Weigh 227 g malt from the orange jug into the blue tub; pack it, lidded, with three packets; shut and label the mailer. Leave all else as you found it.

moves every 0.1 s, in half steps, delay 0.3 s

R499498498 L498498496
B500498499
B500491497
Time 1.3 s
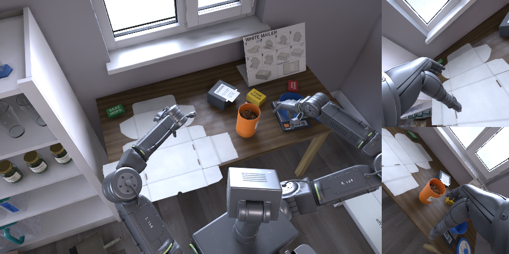C555 R580750433500600500446500584081t513490603i518589604m503590605r489590602l476588586e635706352 L462748424500600500553500415081t513510603i518411604m503410605r489410602l476412586e437698337

B500482494
B500473490
B499465487
B499457485
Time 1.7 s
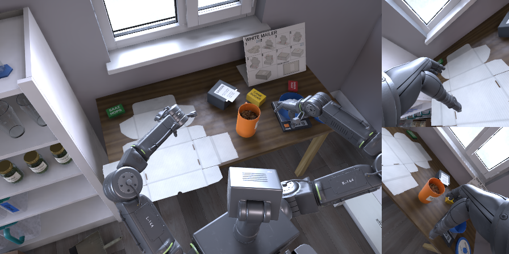C555 R581750434500600500447500585081t513490603i518589604m503590605r489590602l476588586e636706353 L464748425500600500553500415081t513510603i518411604m503410605r489410602l476412586e439698338

R503500497 L504498498 B499451483
B499446481
B499442479
B499439478
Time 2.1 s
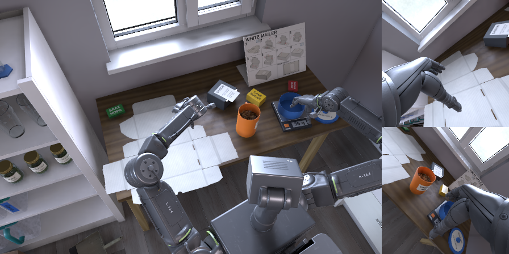C555 R601750440500600500450500587081t513490603i518589604m503590605r489590602l476588586e650706356 L483748436500600500550500413081t513510603i518411604m503410605r489410602l476412586e452698349

B498438478
B498439478
B498440479
B499443480
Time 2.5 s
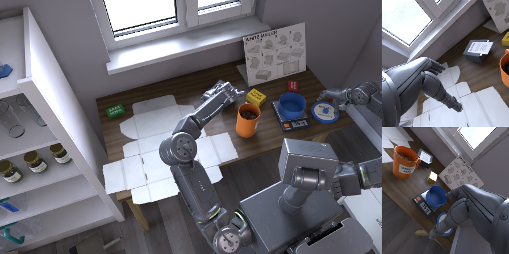C555 R632750448500600499456501590081t513490603i518589604m503590605r489590602l476588586e674706361 L514748452500600500544500410081t513510603i518411604m503410605r489410602l476412586e477698366

B499447481
B499453483
B499459485
B500466488
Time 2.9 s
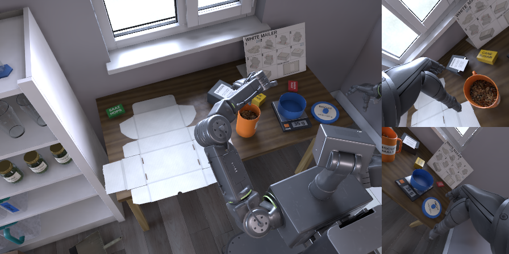C555 R663750454500600499462500592081t513490603i518589604m503590605r489590602l476588586e700706365 L545748465500600500538500408081t513510603i518411604m503410605r489410602l476412586e503698382

B500474491
L497500497 B500483494
hold
hold
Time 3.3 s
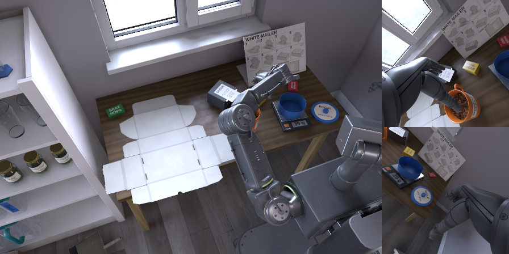C555 R684750457500600499465500594081t513490603i518589604m503590605r489590602l476588586e719706366 L567748473500600500534500406081t513510603i518411604m503410605r489410602l476412586e522698392

hold
hold
hold
hold
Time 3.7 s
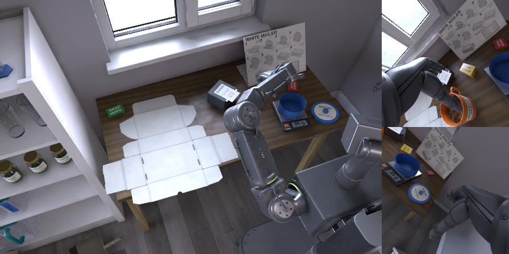C555 R687750457500600500466500594081t513490603i518589604m503590605r489590602l476588586e723706367 L570748474500600500534500406081t513510603i518411604m503410605r489410602l476412586e527698395

hold
hold
hold
Rt500498500i500503499m500501500
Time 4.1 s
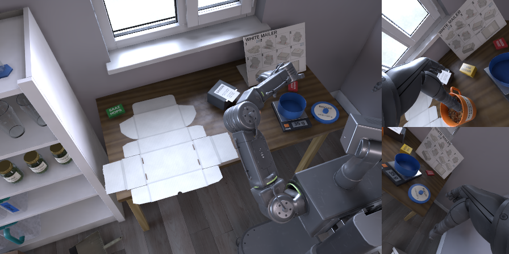C555 R687750458500600499466500594081t513490603i518589604m503590605r489590602l476588586e723706367 L570748474500600500534500406081t513510603i518411604m503410605r489410602l476412586e527698395

Rt500492496i500509495m500506497r500503499l500501499
Rt499486492i500514492m500510494r500510495l499506496
Rt498484489i500517488m500516489r500513492l499509493
Rt500487490r500514490l498515486
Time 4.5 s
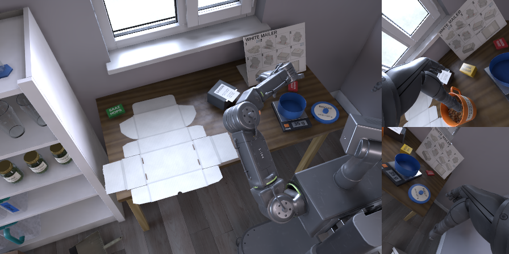C555 R687750457500600499466500594081t512488603i518591604m503590605r489590602l476588586e723706367 L570748474500600500534500406081t513510603i518411604m503410605r489410602l476412586e527698395

Rt500492493i500509492m500509493l499511489
Ri500504495m500506495r500507494
Rt501498498r500505496
hold
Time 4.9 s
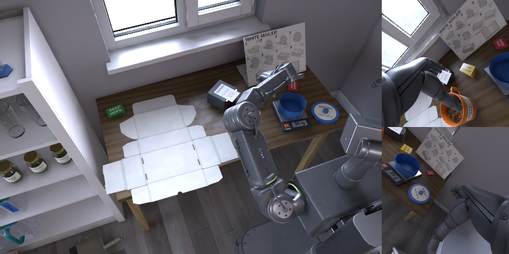C555 R687750457500600499466500594081t512471592i518607593m503606595r489605593l476598578e723706367 L570748474500600500534500406081t513510603i518411604m503410605r489410602l476412586e527698395

Rr500502498l499503497 Lt509494502i500496498m500498500
Lt536473499i502487494m500491498r500495499l500499499
Rl499503496 Lt550447486i503476485m500482495r499490496l497497498
Rl499503497 Lt538428469i504474481m500471488r497477487l494490493
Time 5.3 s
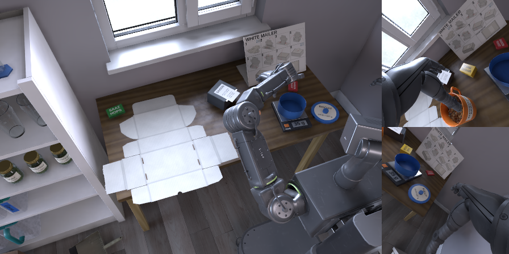C555 R687750457500600499466500594081t512469589i518610589m503611591r489611588l475601575e723706367 L570748474500600500534500406081t513510603i518411604m503410605r489410602l476412586e527698395

Lt501427460i503481483m500474486r496475483l491485487
Lt486452472m500483489l493488489
Lt486478486i501496496r499493494
Lt493493495i500501500m501500499
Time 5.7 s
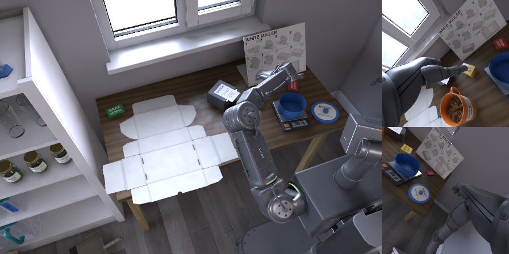C555 R687750457500600499466500594081t513469589i518610589m503611591r489611587l474604571e723706367 L570748474500600500534500406051t568450584i521388590m503385598r488393594l473407583e527698395

Lt497499500i499519510m501513508r500506505l499500499
Lt501502502i498538509m501534511r502523512l501511507
Lt503504503i498541501m500543505r503542508l504528509
Lt504504502i499530493m500539495r503543498l505537503
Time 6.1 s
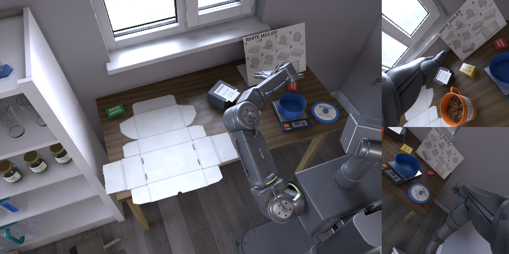C555 R687750457500600499466500594081t513469589i518610589m503611591r489611587l474605570e723706367 L570748474500600500534500406023t551415564i522384587m504376591r486381585l467398574e527698395

Lm500522493r501528494l504529496
hold
Lr500504498
R497500497501500502500 Ll501503498
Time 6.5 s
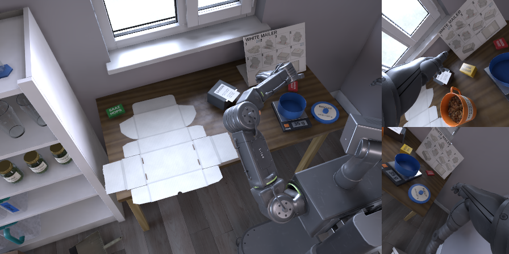C555 R687750457500600499466500594081t513469589i518610589m503611591r489611587l474605570e723706367 L570748474500600500534500406000t553419566i520430590m504424596r489427592l472432582e527698395

R478508501509494514500 L480508494504508494500
R453520504517484532500 L453520489508516488500
R423532509524474546500 L424530484511526482500
R401538515526466556500 L410538482513530476500
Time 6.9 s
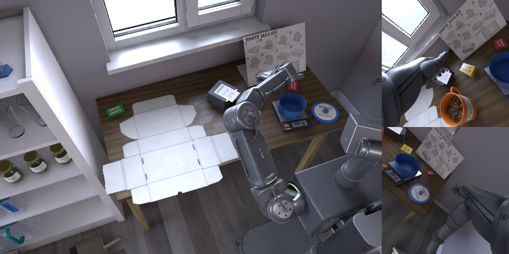C555 R687750458499600500466500594081t513469589i518610589m503611591r489611587l474605570e723706367 L570748474500600500534500406000t554420566i520432588m504429594r489434589l473441578e527698395

R383540523522460558500 L403540481515532475500e384560439
R370538529518456558500 L401542482514534474500e390568434
R361532534512454550500 L401544482514534474500e403574433
R353522535507454543500 L399544483514534474500
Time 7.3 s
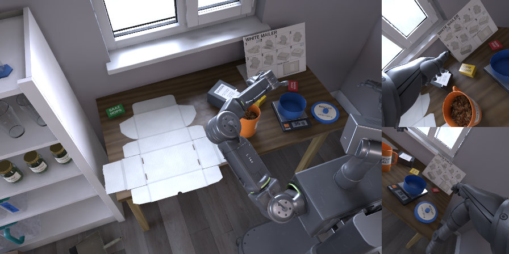C555 R673756460471595510455477586081t513469589i518610589m503611591r489611587l474605569e727717368 L558753472511599506519503402000t554420566i520432588m504429594r489434589l474442577e512703389

R348510538500456533500 L399544483514534474500
R343498538494458525500 L398542484514534474500
R342488536488464517500 L398542484515534475500
R343478533485468509500 L399544483515534475500
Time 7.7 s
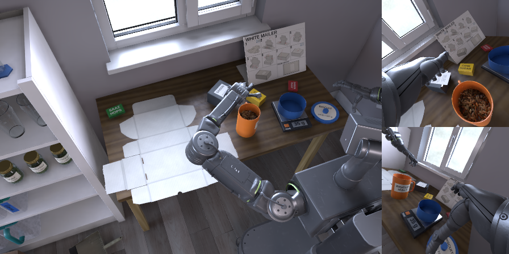C555 R648761466443582504443457570081t513469589i518610589m503611591r489611587l474605569e730733385 L542761470528596510500510401000t554420566i520432588m504429594r489434589l474442577e494716378

R343468529479476503500 L409540485516530477500
R342462525476482496500e390508637 L425532486513526481500
R342458521473490488500 L451520490509518487500
R341458514471498480500
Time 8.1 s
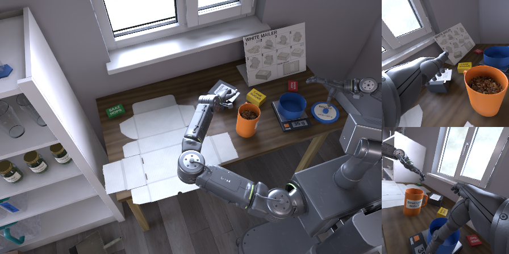C555 R621759472437576484433456559081t513469589i518610589m503611591r489611587l474605570e720742412 L525768467544589510482519403000t554420566i520432588m504429594r489434589l474442577e485732369

R343462504471508471500 L493504494
R344468496472520464500e357422577
R351486483479532455500
R359504473487542449500 L501498497
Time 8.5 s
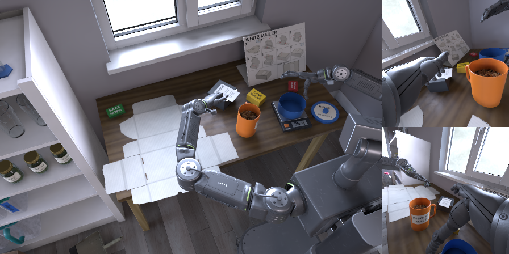C555 R594753475444576467426472561081t513469589i518610589m503611591r489611587l474605570e700742434 L517772466552585510475526407000t554420566i520432588m504429594r489434589l474442577e484742366

R378526466501548445500
R397542464511552444500
R415554464522554443500
R428562468529552444500
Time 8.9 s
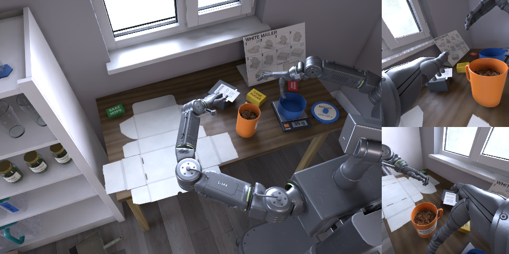C555 R568752471460585465433499574081t513469589i518610589m503611591r489611587l474605570e676727445 L517772466552585510475526407000t554420566i520432588m504429594r489434589l474442577e484742366

R438560471534546449500e343450467
R449554475534540455500e353462458
R468536484528528469500e392474462
R487518491517516485500
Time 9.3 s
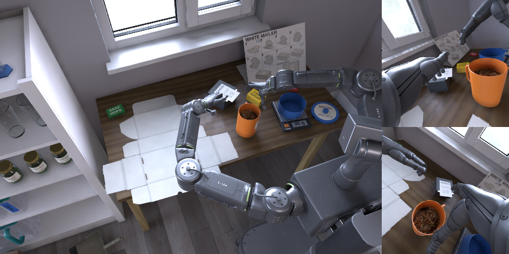C555 R554762466484597484459508591081t513469589i518610589m503611591r489611587l474605570e650714444 L517772466552585510475526407000t554420566i520432588m504429594r489434589l474442577e484742366

hold
hold
hold
hold
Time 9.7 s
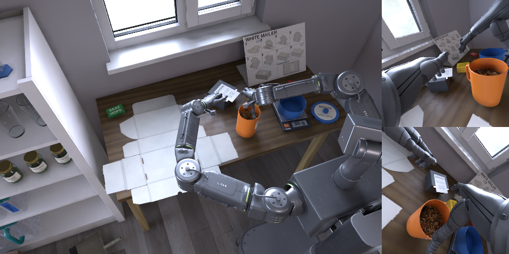C555 R549768464500600500474500597081t513469589i518610589m503611591r489611587l474605570e631708438 L517772466552585510475526407000t554420566i520432588m504429594r489434589l474442577e484742366

hold
hold
R504498498 L504496498
L505496497
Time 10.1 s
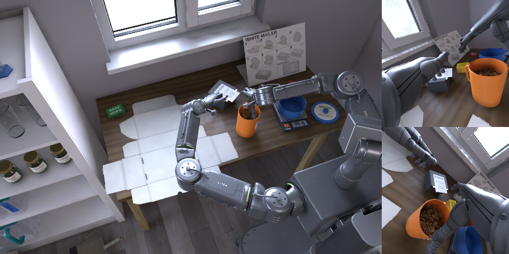C555 R549768464500600500474500597081t513469589i518610589m503611591r489611587l474605570e630708438 L517772466552585510475526407000t554420566i520432588m504429594r489434589l474442577e484742366

hold
hold
R504498498
hold
hold
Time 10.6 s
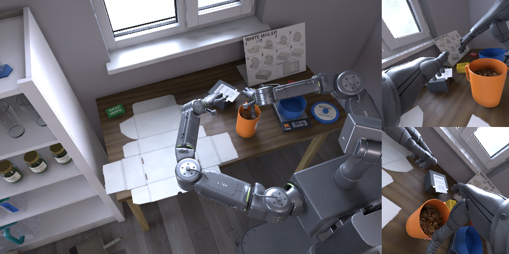C555 R549768464500600500474500597081t513469589i518610589m503611591r489611587l474605570e630708438 L517772466552585510475526407000t554420566i520432588m504429594r489434589l474442577e484742366

hold
Le503524503
Le505542506
Le509558509
Le512564508
Le517566512
Le520566515
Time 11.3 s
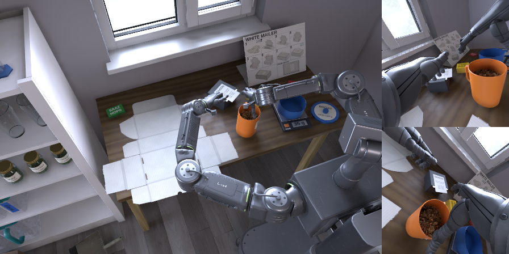C555 R549768464500600500474500597081t513469589i518610589m503611591r489611587l474605570e630708438 L518771466552585510475526407000t554420566i520432588m504429594r489434589l474442577e484745366

Le526570519
Le532570522
Le539570526
Le545568530
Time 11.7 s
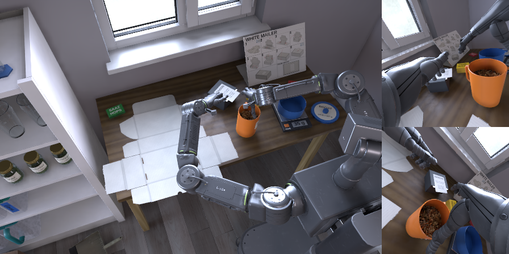C555 R549768464500600500474500597081t513469589i518610589m503611591r489611587l474605570e630708438 L518771466552585510475526407000t554420566i520432588m504429594r489434589l474442577e486756368

Le536550525
hold
hold
hold
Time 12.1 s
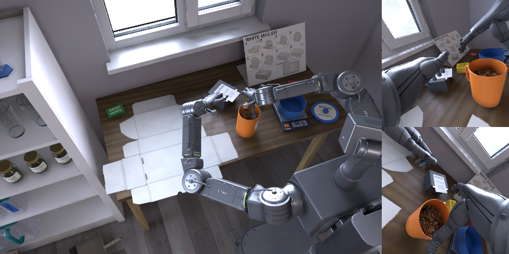C555 R549768464500600500474500597081t513469589i518610589m503611591r489611587l474605570e630708438 L518772466552585510475526407000t554420566i520432588m504429594r489434589l474442577e492768371

hold
R504506498502522504500e483498492
R504512500502544508500e464486479
R504518500501562513500e453482471
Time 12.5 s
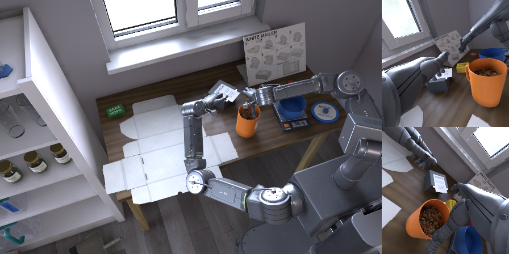C555 R549768464500600500474500597081t513469589i518610589m503611591r489611587l474605570e630708438 L517772466552585510475526407000t554420566i520432588m504429594r489434589l474442577e495771373

R505520502502570514500e456502481 L501498497
R507522501502572514500e456524492
R507524501502570514500e457522489
R507528501501556511500e457514484
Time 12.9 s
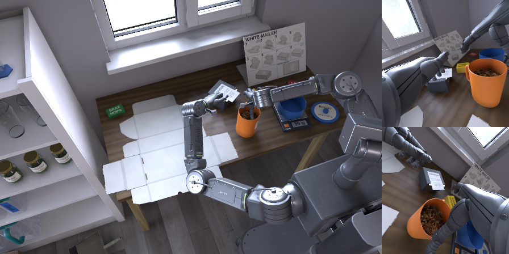C555 R549770464496600501494499600081t513469589i518610589m503611591r489611587l474605570e626706435 L518772466552585510475526407000t554420566i520432588m504429594r489434589l474442577e494771373

R504532500502542508500e465512486
R504534498502524504500
R504538498
R504538500
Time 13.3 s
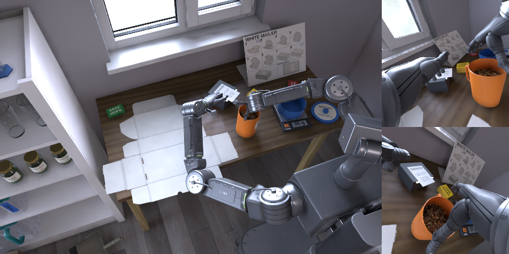C555 R550774465489599505534499594081t513469589i518610589m503611591r489611587l474605570e619708433 L517772466552585510475526407000t554420566i520432588m504429594r489434589l474442577e494771373

R502536499e496532511
R502524499
hold
Rt499501500
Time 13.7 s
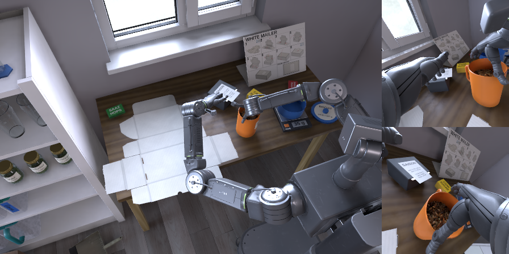C555 R550781465488599506544499590081t513469589i518610589m503611591r489611587l474605570e616711433 L517772466552585510475526407000t554420566i520432588m504429594r489434589l474442577e494771373

hold
hold
hold
Rt498501501
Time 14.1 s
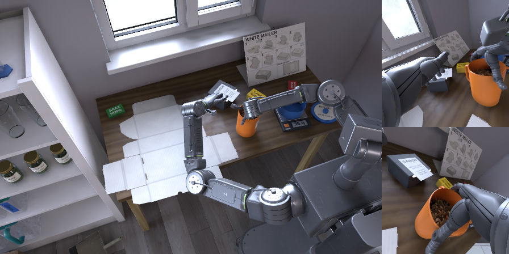C555 R550784465488599506544500590081t514468589i518610589m503611591r489611587l474605570e616714434 L517772465552585510475526407000t554420566i520432588m504429594r489434589l474442577e494771373

hold
R504500498
hold
hold
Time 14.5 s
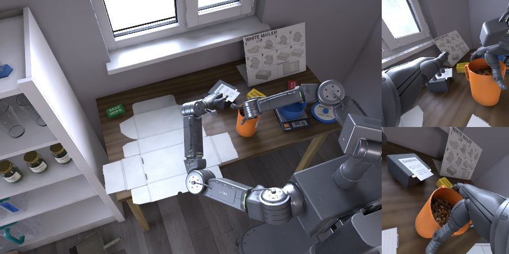C555 R550784465488599506544500590081t513469588i518610589m503611591r489611587l474605570e616714434 L517772466552585510475526407000t554420566i520432588m504429594r489434589l474442577e494771373

hold
hold
hold
hold
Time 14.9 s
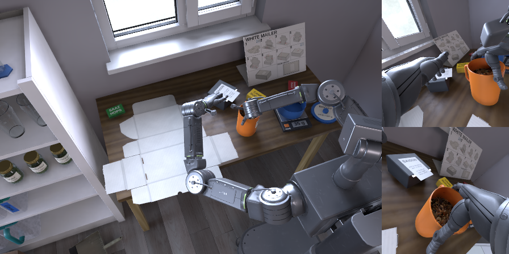C555 R550784465488599506544500590081t512469589i518610589m503611591r489611587l474605570e616714434 L517772466552585510475526407000t554420566i520432588m504429594r489434589l474442577e494771373

hold
R502498499t501500500i500496504m500496504r500495504l501497504
R502496499i500495504m500495504
Ri500496504m500495504r500495504l501497504
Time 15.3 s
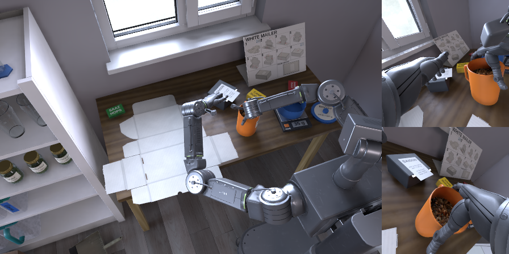C555 R550784465488599506544499590081t512469589i518610589m503611591r489611587l474605570e616714434 L517772466552585510475526407000t554420566i520432588m504429594r489434589l474442577e494771373

Ri500501499m500494504r500496504l502496505
Ri500501499m500495504r500496504l501495505
Rm500495504r500495504
Rm500495503r500499500l500496504
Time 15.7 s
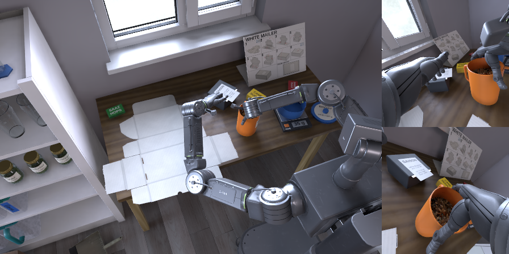C555 R550784465488599507544499590081t513469589i518607592m503606595r489606591l475602573e616714434 L517772466552585510475526407000t554420566i520432588m504429594r489434589l474442577e494771373

Rt500503503i500498501m500499500r500497501l500499501
Rt500509507i500495503m500497500r500497501
Rt500515510i499492505m500495501l501500500
Rt500513508
Rt500511506i499491505m500492503r501498501l500498501
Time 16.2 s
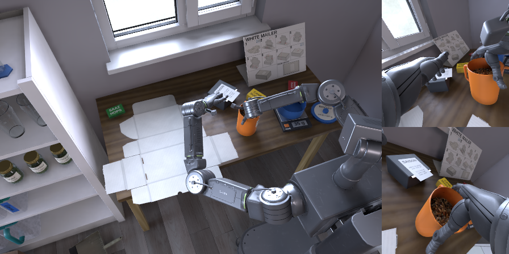C555 R550784465488599507544499590081t513469589i518608591m503602599r489603594l476597579e616714434 L518772466552585510475526407000t554420566i520432588m504429594r489434589l474442577e494771373

Rt499505502i500493504
Rt499500500i500495504m500493503l500499500
Rt499500500i500495503r500498501l500499501
Rt500502501i499493504m501492503r500498501l500498502
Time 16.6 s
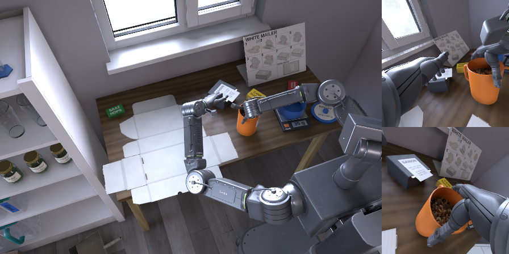C555 R550783465488599507544499590081t513480598i518604594m503600599r489601595l476595580e616714434 L517772466552585510475526407000t554420566i520432588m504429594r489434589l474442577e494771373

R502496495498498501500t501506503i499491505m501491504r500498501
R503488497498494501500t501507503r500498501
R508486498498482501500t501509504i499492504m500491503r500501500l500499501e526496514
R515490504498462501500t500511504i499492504m500490502r500501500l500499501e548490522
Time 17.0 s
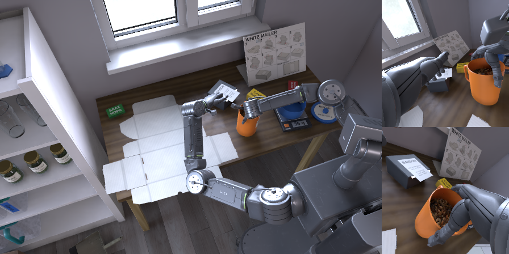C555 R550783465488599507544499590081t512480597i518602596m503598600r489599596l476594581e616714434 L517772466552585510475526407000t554420566i520432588m504429594r489434589l474442577e494771373

R523494507500446500500t500512504i500493503m500491502r500500501e562482524
R526494508500438500500t498514504i500493503m501491502e572486526
R528496509500434500500t497516505i500493503m501491502r500498501l500497502e578496530
R527496512500434500500t497516504i500492503m501489502r500497501e583508532
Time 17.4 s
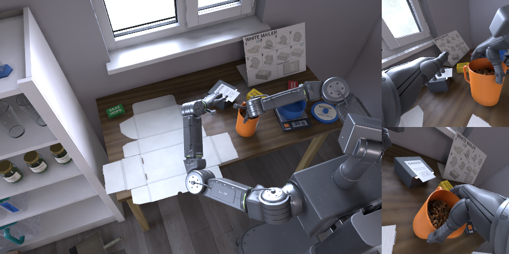C555 R551782465487599504531500595081t515483599i517596599m503593603r489599596l476592583e620712435 L517772466552585510475526407000t554420566i520432588m504429594r489434589l474442577e494771373

R527496512501434502500t498518504i500491503m501488502r500497501e589524534
R527496512501434502500t498519505i499490504m501487503e587530530
R528496513501434502500t499520504i499489504m501486502e582526524
R528496513500434500500t499521504m501485502r500499501
